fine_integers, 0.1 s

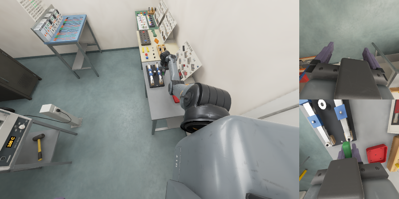R 207 -802 1007, 0 0 -100, -96 -29 0, 20. L 579 275 1051, 0 0 -100, 0 -100 0, 94. Base. Head -77 60. Camera 175 -65 1754, 11 -49 -87, -98 -22 0
20709,-80243,100703,25172,-18768,7,1965,57902,27506,105127,-31415,1,-2,9400,0,0,0,-13501,10504

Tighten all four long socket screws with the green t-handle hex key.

20709,-80242,100503,25173,-18764,21,15,57905,27499,105127,-31416,1,-3,9400,-3,6,0,-13486,10506
